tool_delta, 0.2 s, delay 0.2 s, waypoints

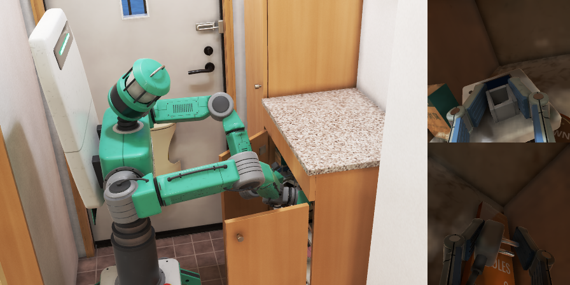R 369 1081 1534, 98 19 -4, 6 -47 -88, 37. L 258 1076 1759, 82 0 58, 57 13 -81, 26. Base. Camera 1805, -3 47 88, 100 6 0

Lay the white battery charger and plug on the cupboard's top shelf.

R534496520490503526478 L502491561500501500484 B500500500
